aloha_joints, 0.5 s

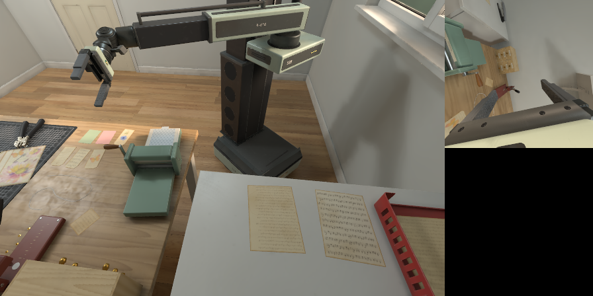R joints 109 259 74 -72 4, -6 -887 1076, 77 -59 -26, 21 -15 97, 110. Torso joints 642. Camera 701 -901 1417, -54 42 -74, 62 79 -1
[1.900, 0.259, 1.296, -1.259, 0.078, 1.00, 0.642]

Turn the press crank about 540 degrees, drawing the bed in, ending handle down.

[1.902, 0.258, 1.311, -1.260, 0.073, 1.00, 0.584]
